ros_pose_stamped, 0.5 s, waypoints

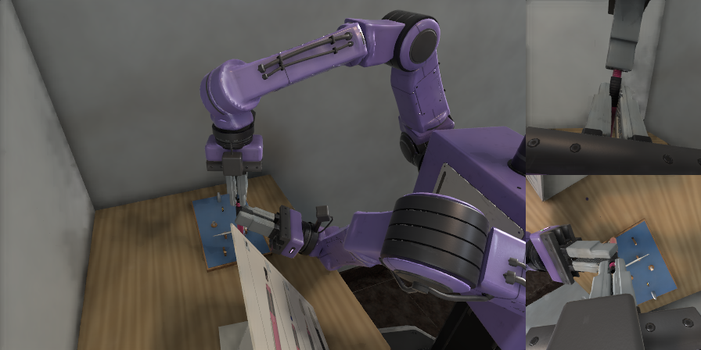R 534 -96 218, 0 0 -100, 99 -15 0, 7. L 526 -95 172, 90 -14 42, -15 -99 0, 12. Base. Camera 536 384 585, -9 -83 -55, -99 11 -1
right_pose: {position: {x: 0.5341, y: -0.0961, z: 0.2177}, orientation: {x: -0.759, y: -0.651, z: 0.002, w: 0.001}}
right_gripper: {position: 0.0067}
left_pose: {position: {x: 0.5264, y: -0.0950, z: 0.1717}, orientation: {x: 0.537, y: -0.041, z: 0.840, w: 0.064}}
left_gripper: {position: 0.0120}
base: {forward: 0.0000, left: 0.0000, turn_left: 0.000}

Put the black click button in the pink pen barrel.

right_pose: {position: {x: 0.5342, y: -0.0972, z: 0.2194}, orientation: {x: -0.759, y: -0.651, z: 0.002, w: 0.001}}
right_gripper: {position: 0.0257}
left_pose: {position: {x: 0.5265, y: -0.0952, z: 0.1717}, orientation: {x: 0.537, y: -0.042, z: 0.840, w: 0.064}}
left_gripper: {position: 0.0005}
base: {forward: 0.0002, left: 0.0000, turn_left: 0.000}
